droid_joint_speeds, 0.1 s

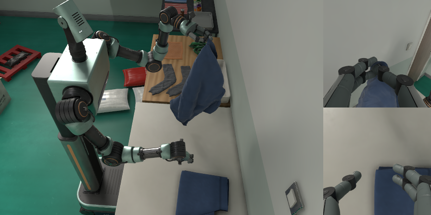R joints 18 1 91 21 -100 6, 539 -163 157, 13 34 -93, 99 -5 12, 59, tips 0 -39 145, 12 38 147, -12 37 147. L joints 55 12 117 45 -91 89, 616 152 701, 81 -56 -20, -57 -82 0, 0, tips 0 -2 144, 12 -8 149, -12 -8 142. Torso joints 832. Base. Camera 462 -852 1336, -4 67 -74, 100 7 1

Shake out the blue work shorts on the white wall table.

[0.00, 0.00, 0.00, 0.00, 0.00, 0.00, 0.53, 0.000, 0.000, 0.000, 0.000, 0.000, 0.000, 0.000, 0.000, 0.000, 0.00, 0.00, 0.00, 0.00, 0.00, 0.00, 1.00, 0.000, 0.000, 0.000, 0.000, 0.000, 0.000, 0.000, 0.000, 0.000, 0.000, 0.000, 0.000, 0.00]
